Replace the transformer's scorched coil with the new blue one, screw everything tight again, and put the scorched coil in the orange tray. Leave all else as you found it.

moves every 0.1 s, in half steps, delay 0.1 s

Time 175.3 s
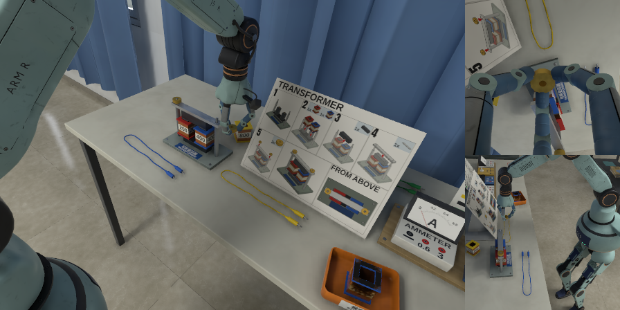C540 R504612414501600499401500483023t500481646i517510646m483510646e455508355

R459496572503422501500
R474516546502452499500
R486522523500476500500
R495514509
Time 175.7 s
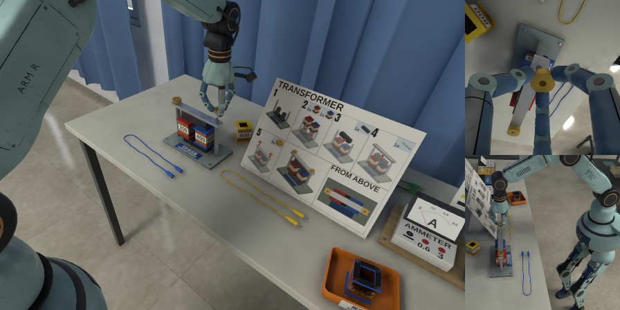C540 R496611430501600499427500431023t500481646i517510646m483510646e452514362

R501504502503498501500
hold
hold
R500508500
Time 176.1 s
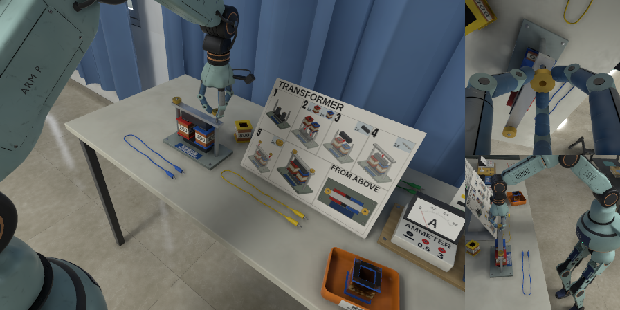C540 R495613431500600500431500428023t500481646i517510646m483510646e452515363

R500516500
R500518500
R500516500
R500516500
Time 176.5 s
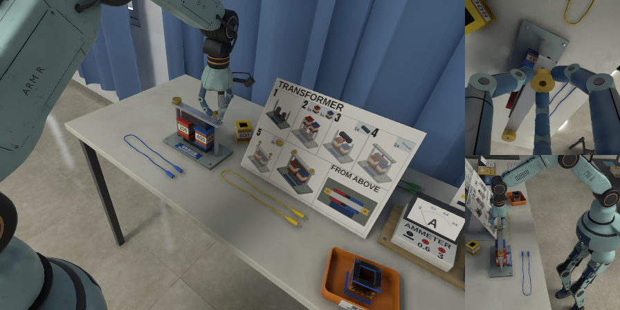C540 R495615431500600500430500428023t500481646i517510646m483510646e453515364

R500514500
Rt500514493i483488490m519491490
R500502500
hold
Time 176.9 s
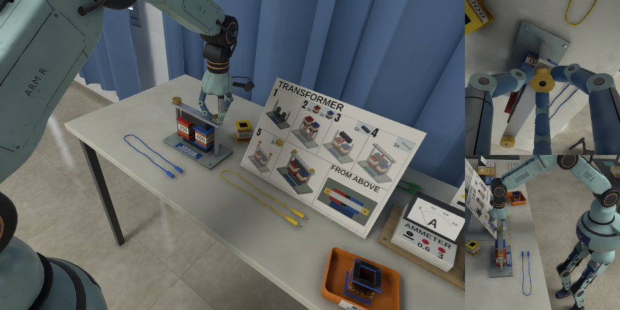C540 R495618431500600500430500428023t500481646i517510646m483510646e453517365

hold
R502500499500522500500
R502500499500550500500
R502500499500578500500
R500500500498598501500
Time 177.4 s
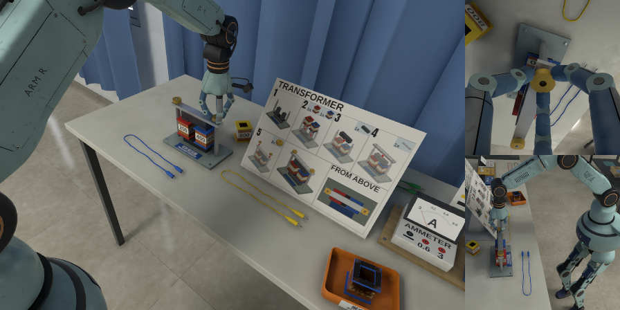C540 R495618431500600500415500448023t500481646i518509646m484511646e453516365

R500500500498608501500
R501500497500610500500
R501500497500610500500i482490490m517489490
R499500498501610502500
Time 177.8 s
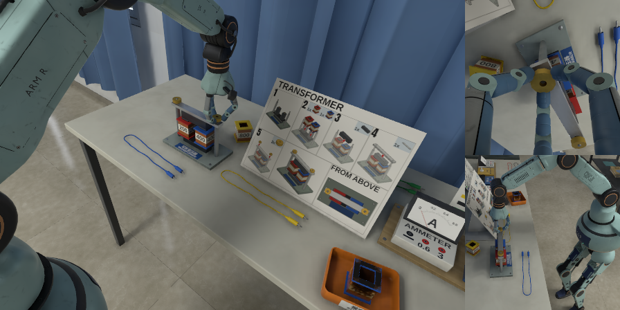C540 R495618431500600500401500516023t500481646i518509646m484511645e453517365

R500500500501610502500
R500500500501610502500
R500500500500610500500
R500500500498612501500
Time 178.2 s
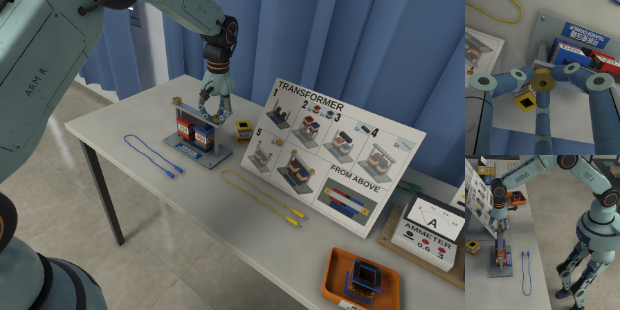C540 R495618431500600500444500583023t500481646i518509646m483510645e453517365

R500500500499610503500
R500500500501610502500
R500500500500612500500
R500500500500610500500
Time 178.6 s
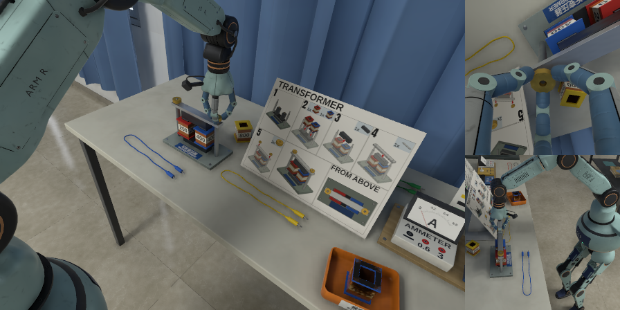C540 R495618431500600500524500597023t500481646i518509646m484510645e453517365

R500500500500610500500
R500500500501610502500
R500500500501610502500
R500500500500610500500i482491490m517489490
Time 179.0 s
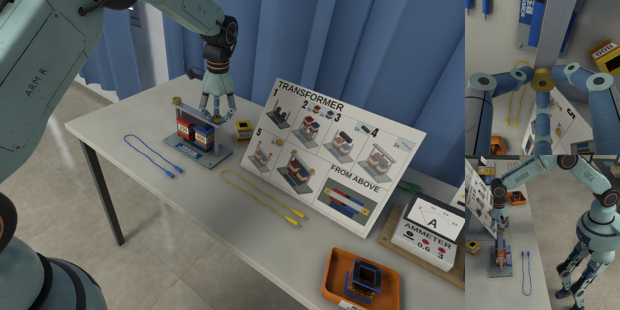C540 R495618431500600500593500538023t500480646i518509646m484510645e453517365

R500500500500610500500
R500500500500610500500
R500500500500610500500
R500500500500610500500
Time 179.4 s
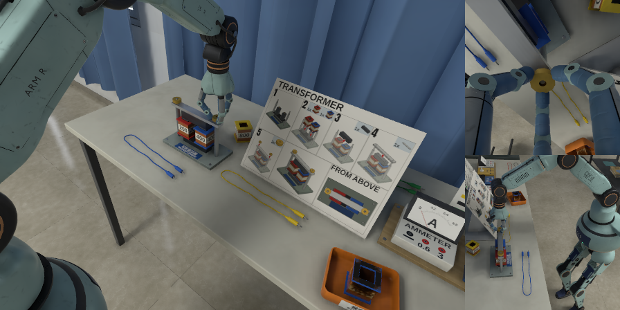C540 R495618431500600500594500467023t500480646i518509646m483510645e453517365

R500500500501612502500
R500500500501610502500
R502500499500612500500
R502500499500608500500
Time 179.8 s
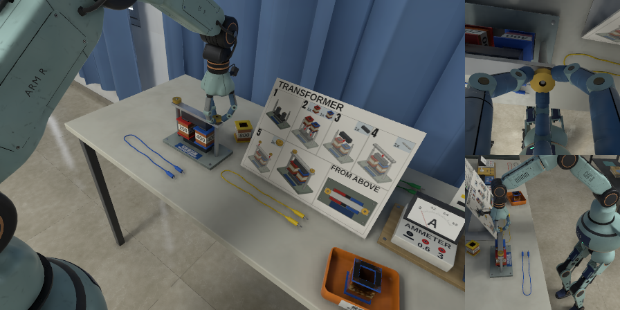C540 R495618431500600500539500408023t500480646i518509646m483510645e453517365

R500500500500592500500
R500500500500570500500
R500500500500540500500
Rt500512494i486492493m514491492
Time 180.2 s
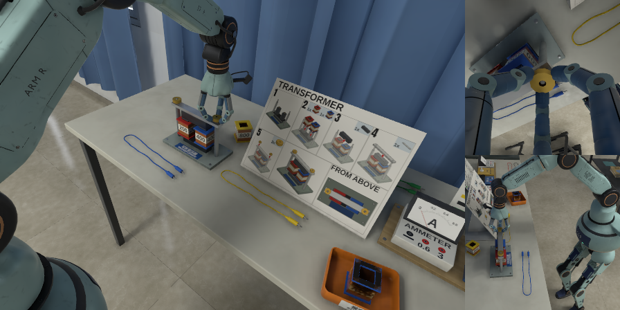C540 R495618431500600500471500404023t500480646i518510645m483509645e453516365

Rt500509496i489494495m511493494
hold
Rt500507497i491495496m509495496
R502500499498494501500t500503499i497498499m503498499
R502500499498482501500t500499500i501500500m499500500
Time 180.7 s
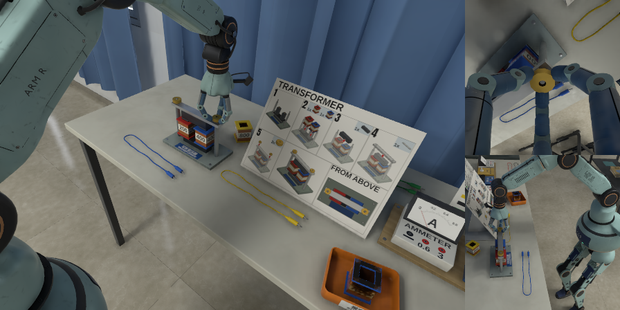C540 R495618431501600500466501406024t500480646i518510646m483510645e453516365

R500502500500454500500t500497500i503501500m498502500
R500502500502424499500t500495500i505502500m497503500
R500500500500402500500t500493500i507504500m494505500
R500498500500392500500
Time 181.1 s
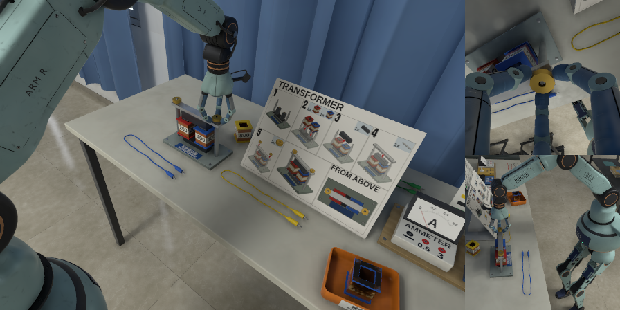C540 R495619431500600500499500400030t500476646i520511646m480511646e453517365

R500500500500386500500
R500500500502384499500i501501501
R500500500502386499500m499500501
R500498500499388498500
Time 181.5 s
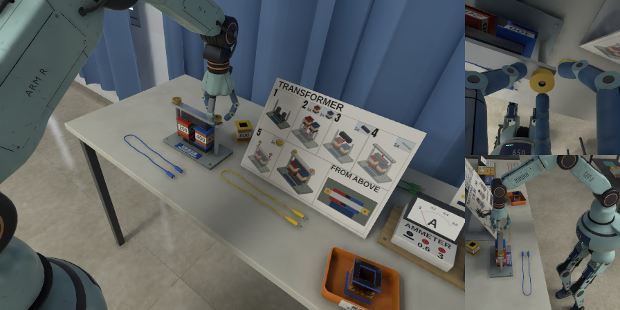C540 R495619431500600500574500433042t500471646i526514646m475515646e453517365

R500500500499388498500
R500500500500386500500
R500500500500386500500
R500500500500386500500
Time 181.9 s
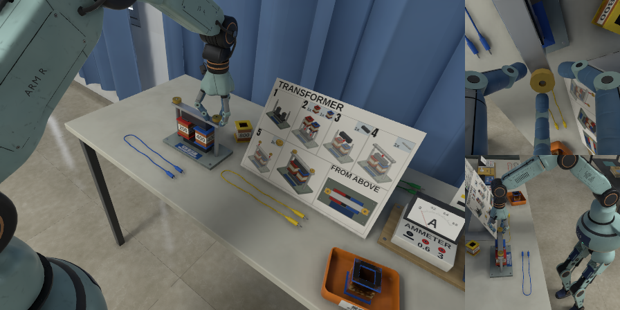C540 R495618431500600500599500511043t500471646i526514647m474514647e453517365

R500500500500386500500
R500500500500386500500
R500500500499386498500
R500500500499384498500
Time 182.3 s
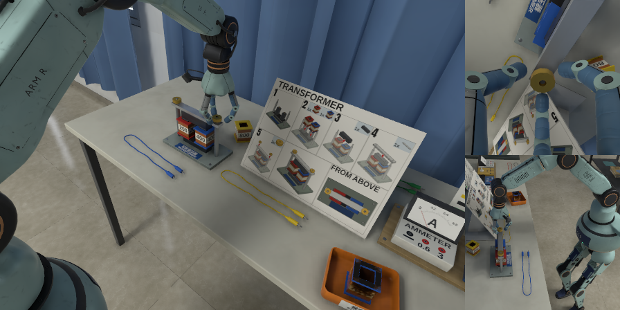C540 R495618431500600500557500582043t500471646i526514647m474514647e453517365

R500498500500386500500
R500498500500386500500
R500500500502386499500
R500500500502386499500
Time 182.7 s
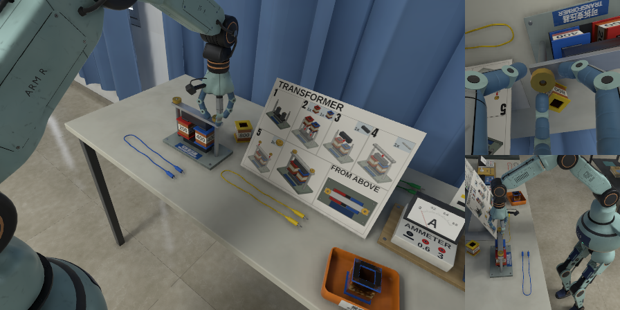C540 R495618431500600500474500597043t500471646i526514647m474514647e453517365

R500500500499386498500
R500500500499386498500
R500500500499386498500
R500500500500386500500
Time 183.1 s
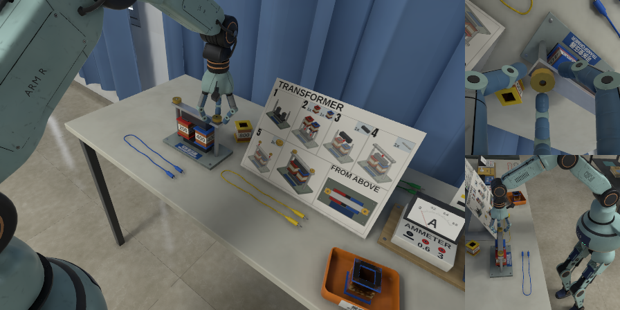C540 R495618431500600500410500543043t500471646i526514647m474514647e453517365

R500500500500386500500
R500500500500388500500
R500498500502406499500
R500500500502428499500
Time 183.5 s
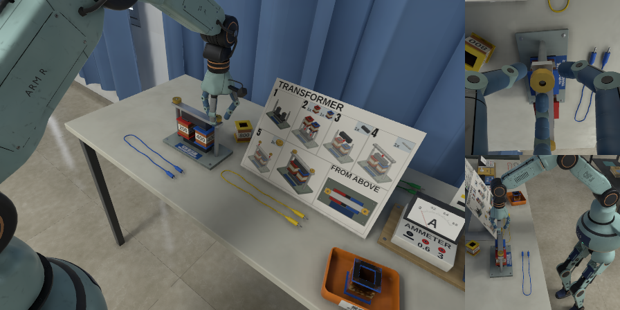C540 R495618431500600500408500461043t500471646i526514647m474514647e453517365

R500500500499460498500
hold
R500500500500498500500
hold
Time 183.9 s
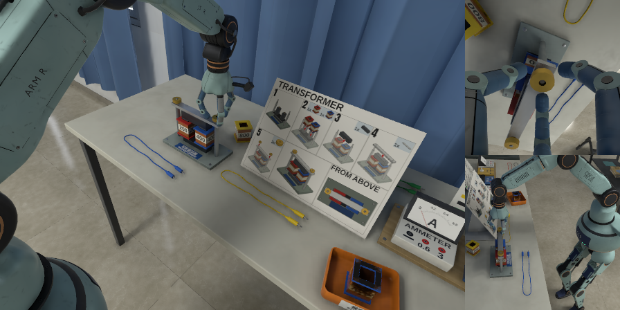C540 R495618431500600500427500432043t500471646i526514647m474514647e453517365

hold
R500500500500504500500t500505501i494497500m506497500
R498500501500510500500t500504500i497498499m504498499
R500500500500516500500t500505498i492496497m508496497
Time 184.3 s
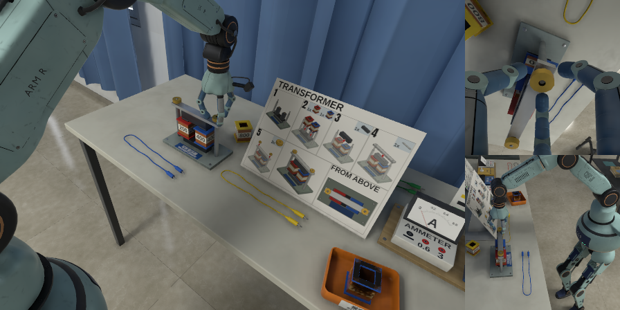C540 R495618431500600500426500433040t500472646i525514647m475514647e453517365

R500500500500524500500t500505500i496498500m505498500
R500500500500548500500t500503501
R500500500500576500500t500502501i498499501m498501501
R500500500501596502500i499499500m501499500
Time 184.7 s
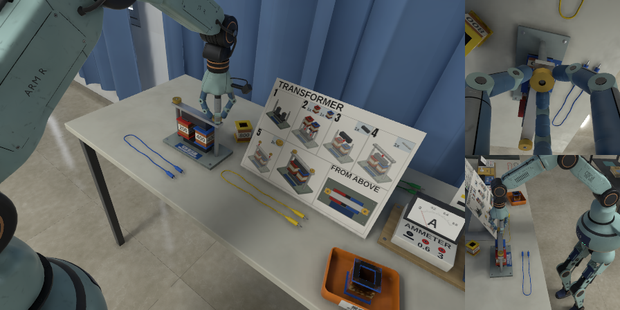C540 R495618431500600500413500451028t500478647i519511646m481512647e453516365

R500500500501606502500t500507497i491495496m509494496
R500500500500612500500t500513494i484491491m517490491
R500500500498614501500t500516492i480490488m520488488
R500500500501614502500t500514493i481491489m519488489
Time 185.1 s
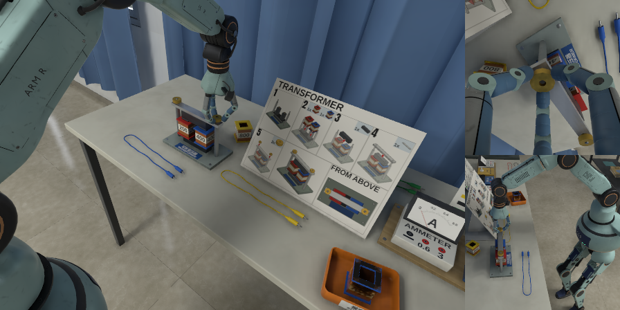C540 R495618431500600500403500525025t500480646i518509646m482511646e453516365

R500498500501614502500
R500498500500614500500m518487490
R500498500498614501500
R500498500501614502500i481492490
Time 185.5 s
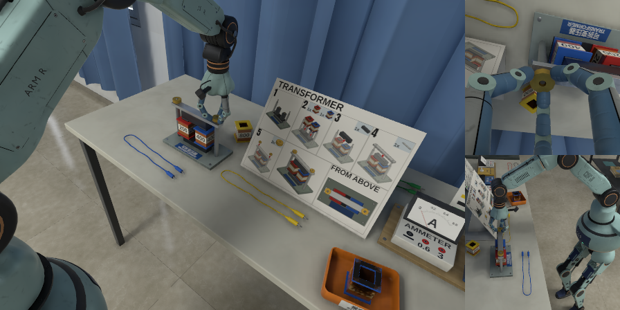C540 R495618431500600500456500590024t500480646i518509645m483511646e453516365

R500498500501612502500
R500498500500612500500
R500498500500614500500
R502498499501612502500
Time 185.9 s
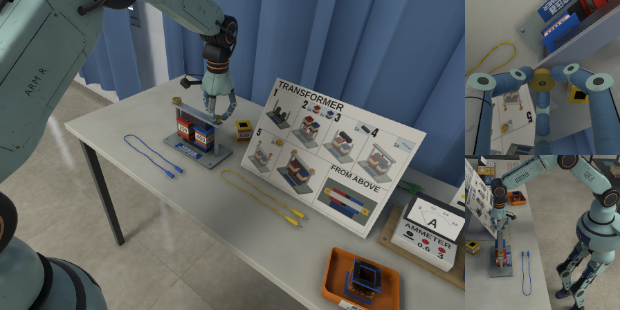C540 R495618431500600500539500592024t500480646i517509645m483511646e453516365

R502498499501614502500
R500498500501614502500
R500498500500614500500
R499498498500612500500
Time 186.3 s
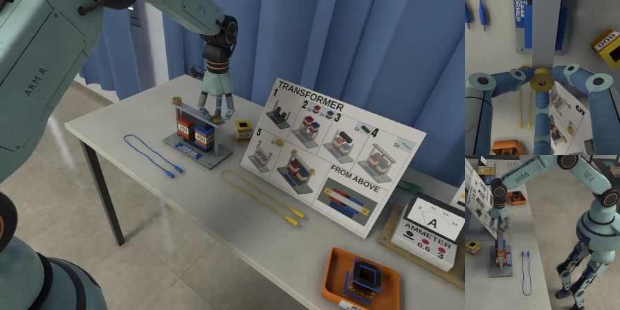C540 R495618431500600500598500521024t500480646i517510646m482510646e453517365

R499500498501612502500
R499498498501614502500
R500498500500614500500
R500498500500614500500
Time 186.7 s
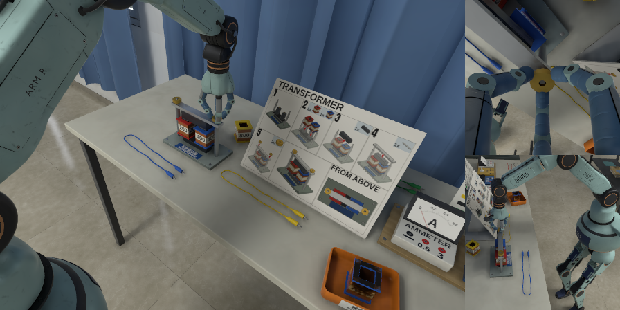C540 R495618431500600500587500450024t500480646i517510646m483510646e453517365

R499498498501614502500
R499498498501614502500
R500498500500610500500
R500498500500596500500
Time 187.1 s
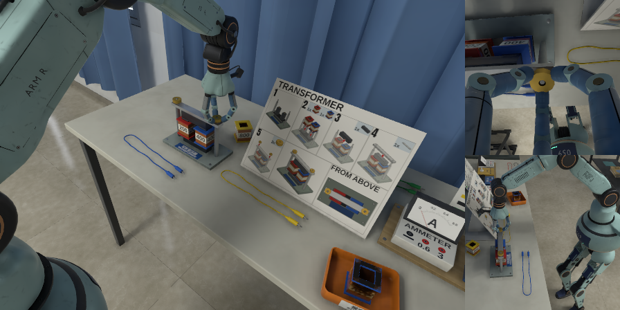C540 R495618431500600500510500400024t500480646i517510646m482510646e453517365

R500498500500574500500
R500498500500540500500
R500498500500512500500
R500498500500502500500m519489489
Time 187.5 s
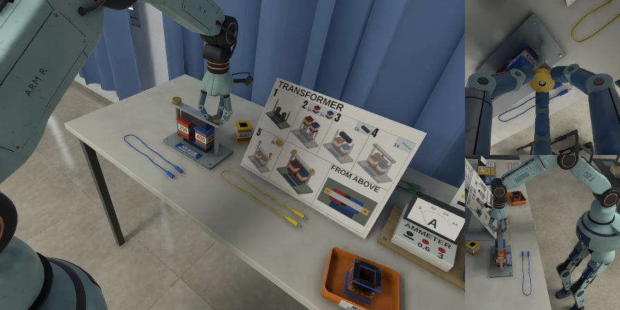C540 R495618431500600500466500406024t500480646i517510646m482510646e453517365

hold
Rt500510495i486493493m515492492
R500498500500492500500t500504499i495497498m505497498
R500498500500482500500t500499500i501500500m499500500
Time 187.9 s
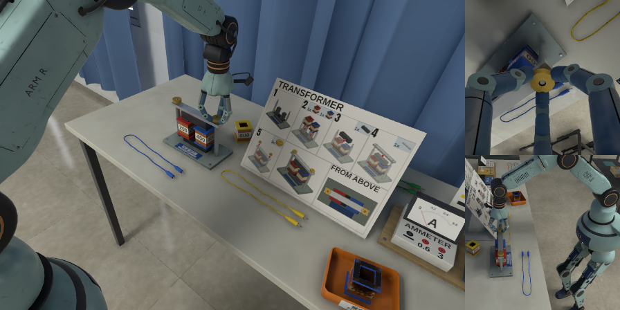C540 R495618431500600500466500406024t500480646i517510646m482510646e453517365

R500500500500454500500t500497500i503501500m498502500
R498500501500424500500t500495500i504502500m496503500
R500500500499402498500t500492500i507504500m494505500
R500500500501390497500t500494500m495503500
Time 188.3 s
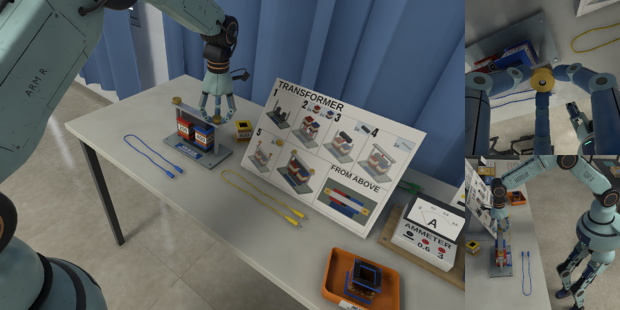C540 R495618431500600500508500400032t500475646i520512646m479512646e453517365

R499500498500386500500
R499500498500386500500
R500500500500388500500
R500500500500386500500t500500501i500500501
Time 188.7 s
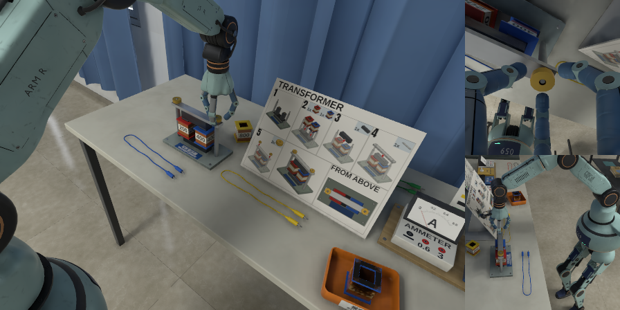C540 R495618431500600500580500440042t500471646i525515646m475514646e453516365

R500500500500386500500
R500500500500388500500
R500500500500386500500
R500500500502384499500
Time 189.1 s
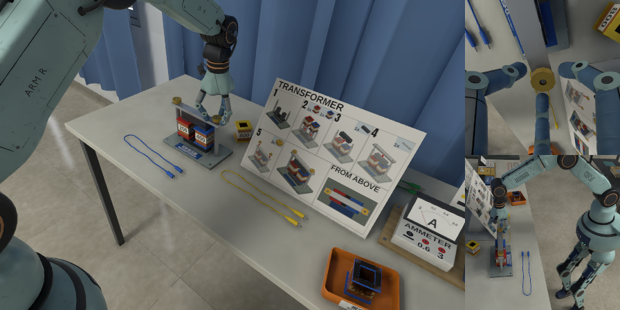C540 R495618431500600500598500522042t500471647i525515647m475514646e453517365

R500500500502386499500
R500500500499386498500
R500500500499386498500
R500500500500386500500
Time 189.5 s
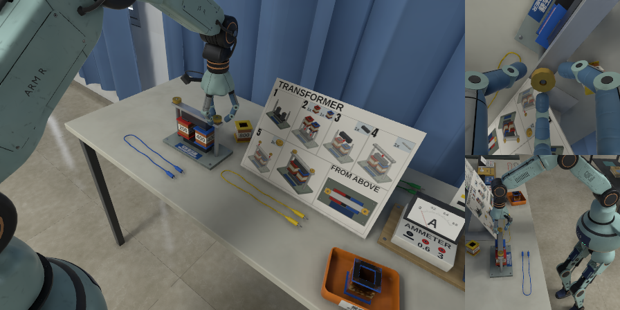C540 R495618431500600500547500588042t500471647i525515647m475514646e453516365

R500500500500384500500
R500500500499386498500
R500500500499388498500
R500500500500386500500
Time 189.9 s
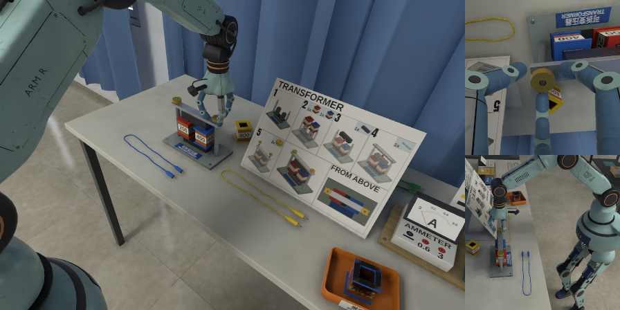C540 R495618431500600500463500593042t500471647i525515647m475514646e453517365

R500500500500386500500
R500500500502388499500
R500500500502388499500
R500500500499386498500
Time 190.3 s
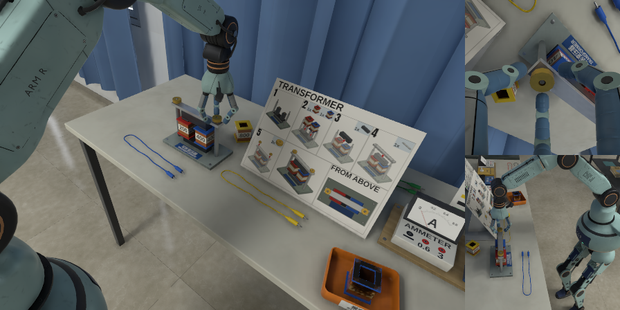C540 R495618431500600500406500533042t500471647i525515647m475514646e453516365

R500500500499386498500
R500500500500390500500
R500500500500406500500
R500500500502428499500
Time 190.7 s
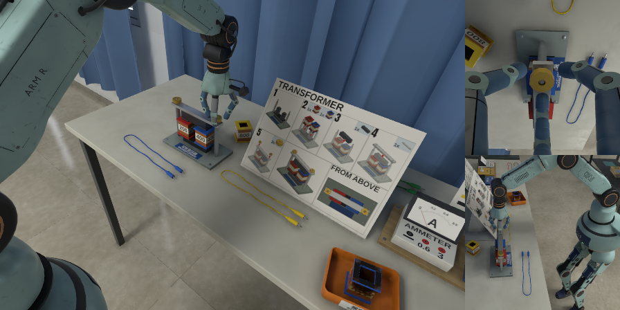C540 R495618431500600500415500447042t500471647i525515647m475514646e453517365

R500500500502458499500
hold
hold
hold
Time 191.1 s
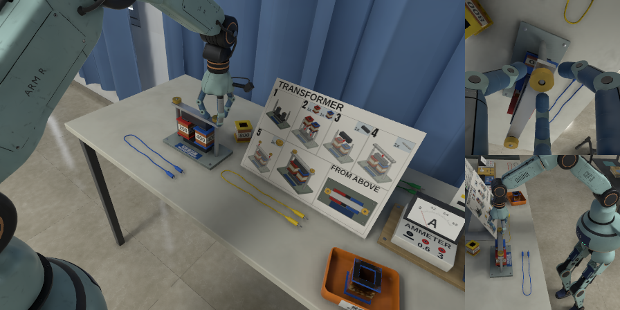C540 R495618431500600500427500432042t500471647i525515647m475514646e453516365

R500500500500504500500t500511500i490494500m510495501
R501500502500510500500t500505499i494497498m505498499
R501500502500516500500t500504500i496498500m503498500
R500500500500524500500t500502499i497498499m503498499
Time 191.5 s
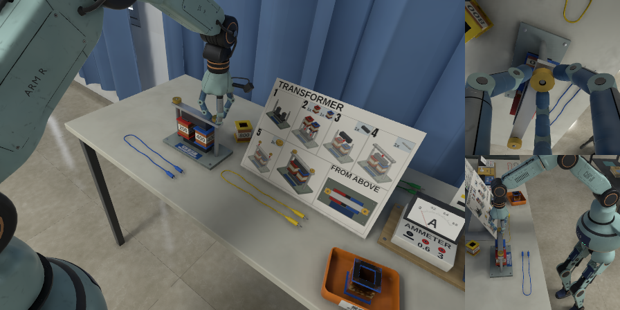C540 R495618431500600500423500436029t500477646i519511646m480512646e453516365

R500500500500548500500t500509497i490494496m510494496
R500500500498576501500t500514494i482490491m518490491
R498500501498596501500t500514494i481490490m518489490
R500500500500606500500t500515493i480490489m518488489
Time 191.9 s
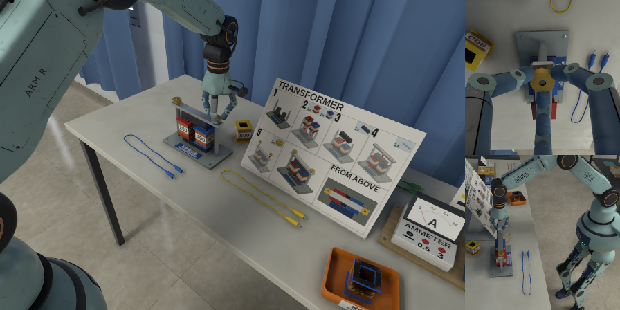C540 R495618431500600500401500484024t500480646i518509646m483511646e453517365

R500500500500612500500i480491489
R500500500501614502500i479492489m517487490
R500500500501612502500
R500500500500614500500
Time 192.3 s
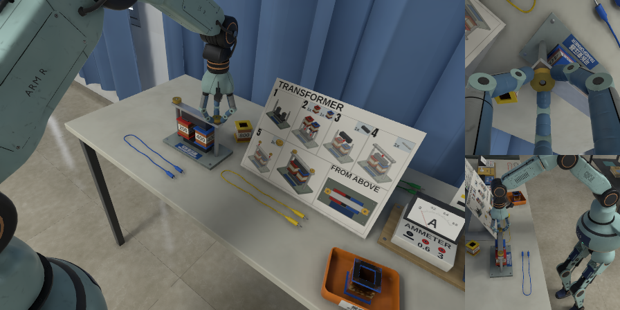C540 R495618431500600500416500555023t500480646i518509646m484511645e453517365

R500500500500614500500
R500500500501612502500
R500500500501612502500
R500500500501614502500
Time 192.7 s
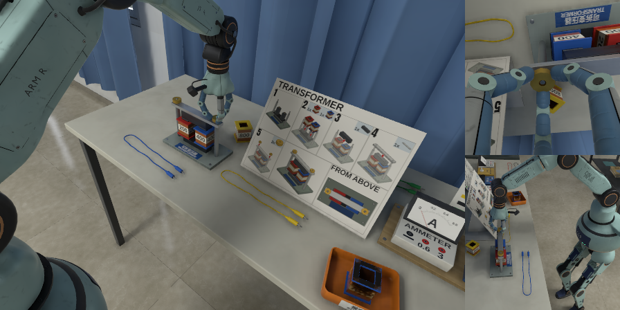C540 R495618431500600500497500600023t500480646i518509646m483511646e453517365

R500500500500614500500
R500500500498612501500
R500500500501612502500
R500500500501614502500
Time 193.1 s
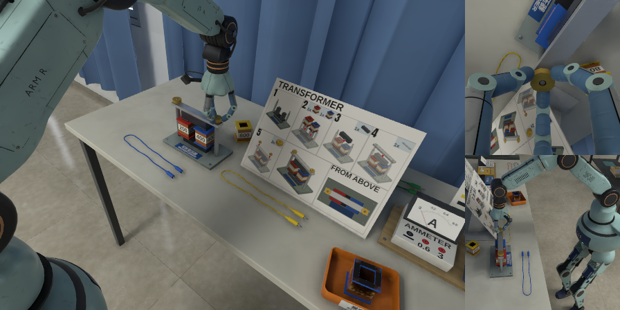C540 R495618431500600500573500568023t500480646i518509646m483511646e453517365

R500500500500612500500
R500500500500614500500
R500500500501612502500i479493489m517486490
R500500500501614502500
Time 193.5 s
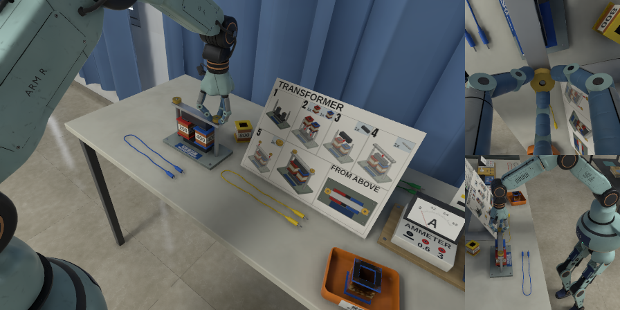C540 R495618431500600500600500501023t500481646i518509646m483511646e453517365

R500500500500614500500
R500500500500614500500
R500500500500612500500
R499500498500614500500
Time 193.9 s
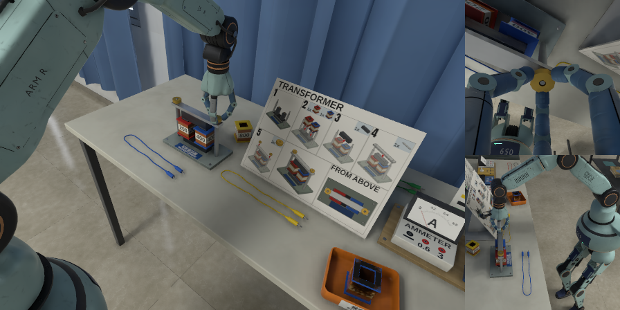C540 R495619431500600500566500425023t500480646i517510646m482510646e453517365

R499500498500614500500
R500500500501610502500
R500500500501594502500
R500500500500572500500
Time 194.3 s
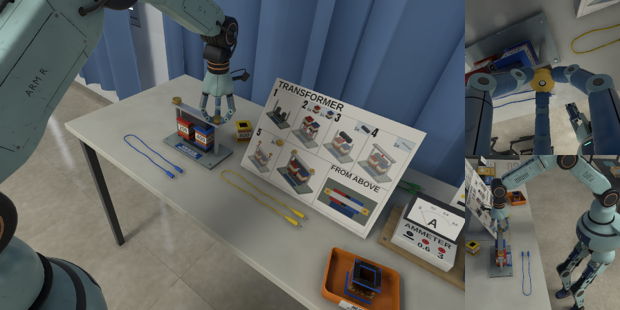C540 R495619431500600500490500400023t500480646i517510646m482510646e453517365

R498500501500540500500i481491489m518488489
hold
R500500500500502500500
hold
